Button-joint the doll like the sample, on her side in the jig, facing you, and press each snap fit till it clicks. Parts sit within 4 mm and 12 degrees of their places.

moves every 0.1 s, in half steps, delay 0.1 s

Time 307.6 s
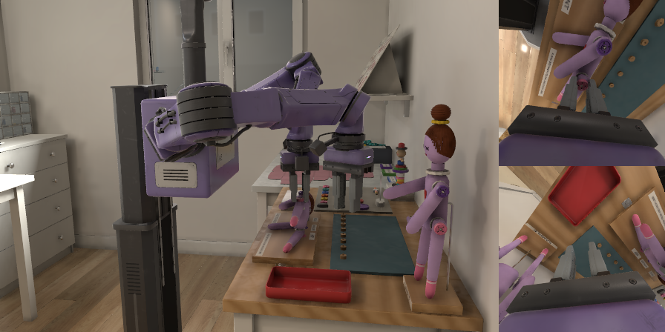C510 R550570488500600500428500569027e481513441 L531580547500600499600500506021e542493624

hold
hold
hold
hold
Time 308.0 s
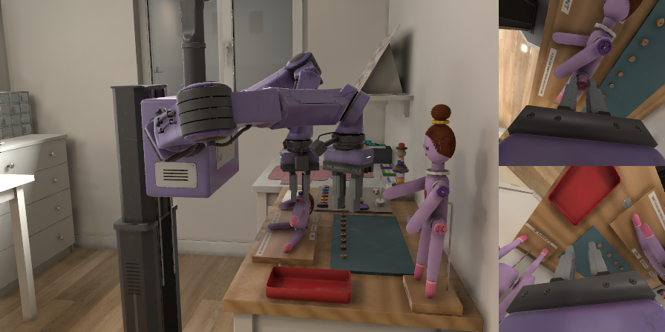C510 R550570488500600500428500569027e481513441 L531580547500600499600500507021e542493624

hold
hold
L499498502502500501510
Le504506502
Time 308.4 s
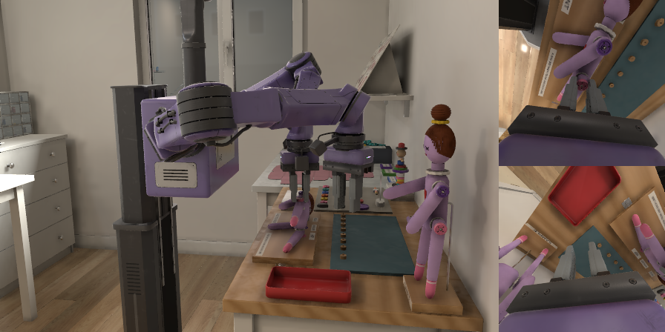C510 R550570488500600500428500569027e481513441 L531580547500600499600500507021e542493624

hold
hold
L503498499
L501494498
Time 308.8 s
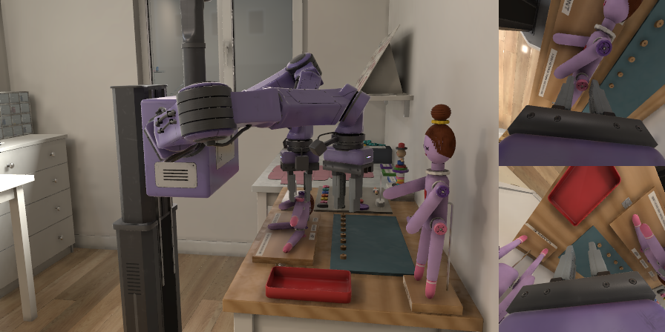C510 R550570489500600500428500569027e481513441 L531580547500600500600500507031e543494625

L499486497
L496480485500506500500
L492476468500512500500
L487482441500522500500
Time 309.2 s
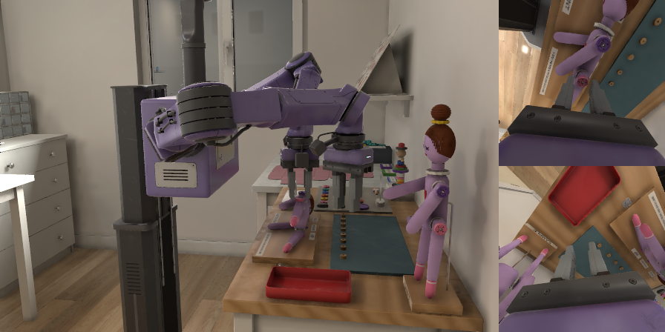C510 R550570489500600500428500569027e481513441 L531577546500600500600500505031e542493624

L483492420500532500500e501518428
L481508415500534500500e503530420
L484520423500532500500e501536424
L488526444500522500500e498530445
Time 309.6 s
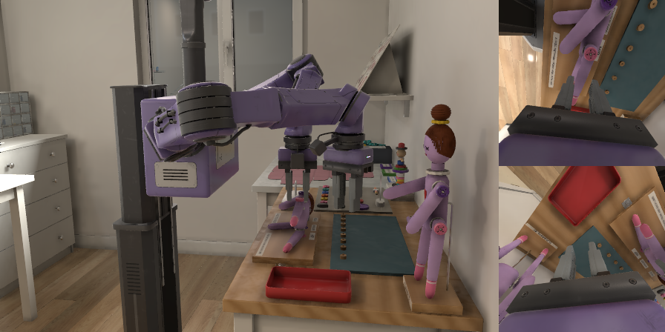C510 R550570488500600500428500570027e481512441 L528576532500600500599500487031e542495613

L492524468498514499500e500524465
L498516486498506499500
hold
L500502500
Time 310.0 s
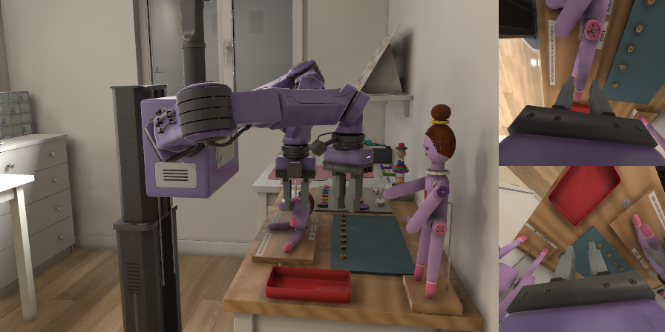C510 R550570488500600500428500569027e481513441 L526580526500600500598500478031e542500605

hold
hold
L500508500
L500518500
L500528500
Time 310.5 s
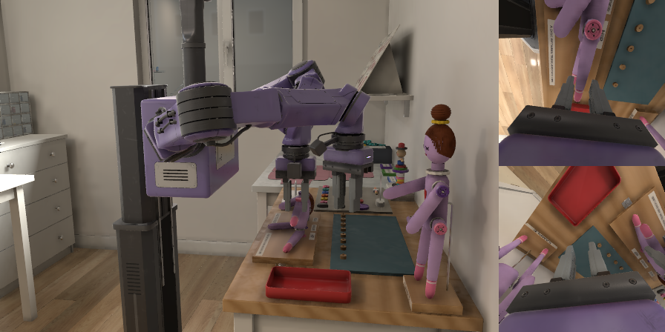C510 R550570489500600500428500569027e481513441 L526581526500600500598500478031e542500605

L500530500
L497524501500504500500
L495514502500508500500
L492506503500512500500
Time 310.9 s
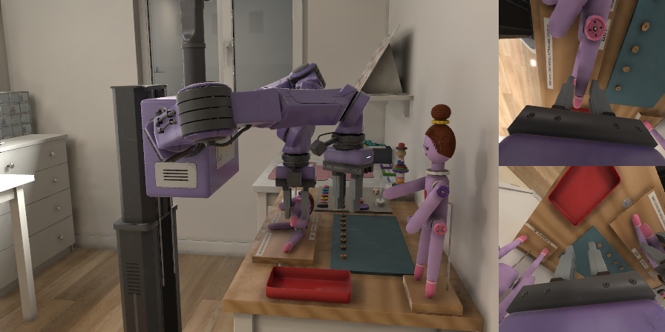C510 R550570488500600500428500569027e481513441 L526586526500600500597500477031e543502604

L489502504500512500500
L490500502500512500500
L493498501500510500500
L497498501500504500500
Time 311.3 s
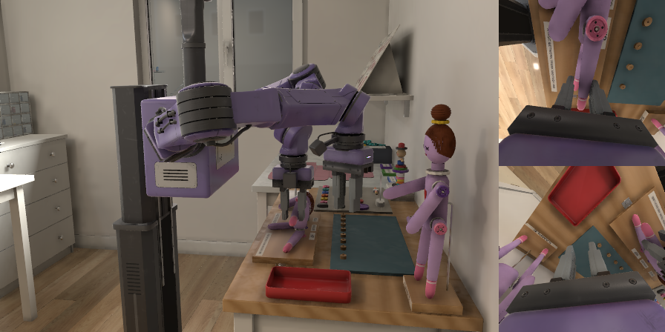C510 R550570489500600500428500569027e481513441 L525586527500600500595500470031e543503604

L502500501
L504500500500494500500
L505500498500492500500e502504501
hold
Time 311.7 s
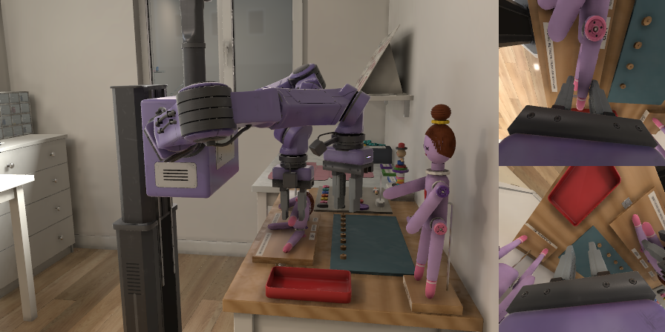C510 R550570489500600500428500569027e481513441 L525586527500600500595500470031e543503604

hold
hold
L500492500
L500482504
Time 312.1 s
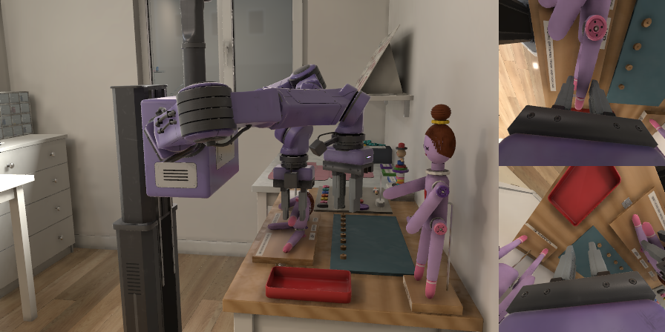C510 R550570489500600500428500569027e481513441 L525586527500600500596500472031e543503604

L507468518
L512460538
L522456569e508474576
L528458594e510476601
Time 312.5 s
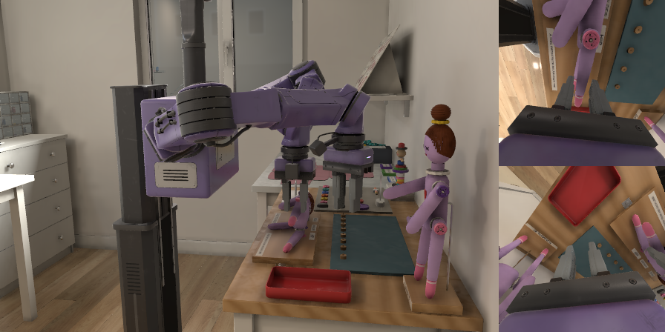C510 R550570488500600500428500569027e481513441 L527581531500600500596500472031e543500607

L534460611e506480619
L535462618e498484626
L537462619e490490631
L537464619e479496631
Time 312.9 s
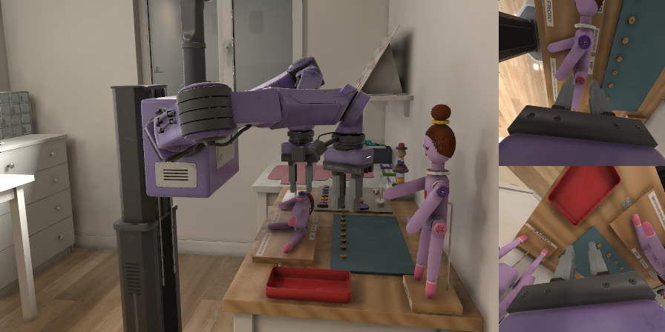C510 R550570489500600500428500569027e481513441 L533573550500600499596500472031e544496628

L538464620e470502631
L536464621e461508627
L536464617e456514618
L532468606e454518604
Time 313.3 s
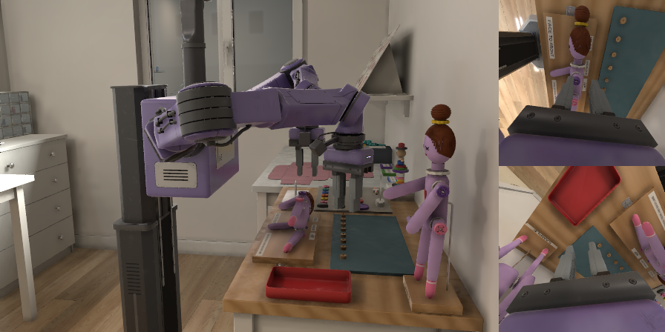C510 R550570489500600500428500569027e481513441 L539567571500600499596500472031e539497652

L525476581
L516484553
L508492526
hold
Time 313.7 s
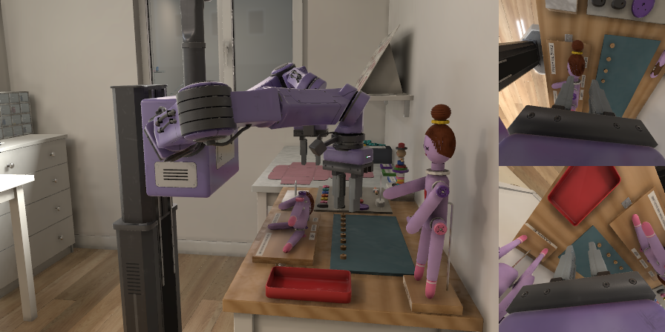C510 R550570489500600500428500569027e481513441 L543562585500600499596500472031e532500667

hold
hold
hold
hold
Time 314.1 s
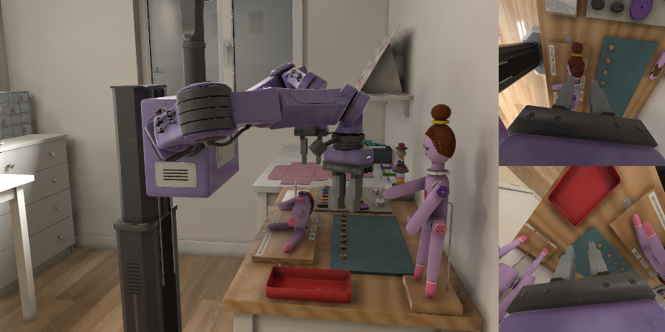C510 R550570489500600500428500569027e481513441 L544562585500600500596500472031e531500668

hold
hold
hold
hold
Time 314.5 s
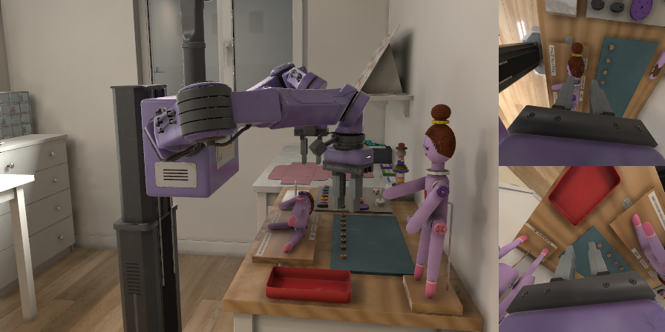C510 R550570489500600500428500569027e481512441 L544562585500600500596500472031e531500668

hold
hold
hold
hold
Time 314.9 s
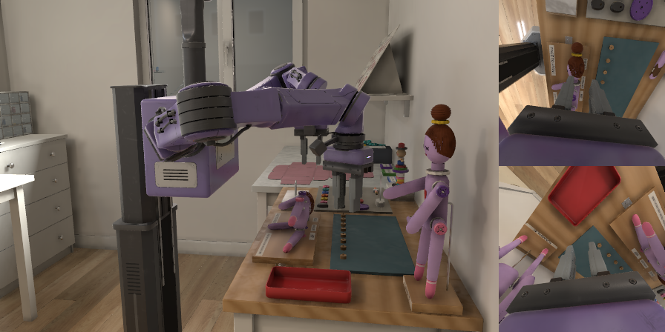C510 R550570489500600500428500569027e481512441 L544562585500600500596500472031e531500668

done
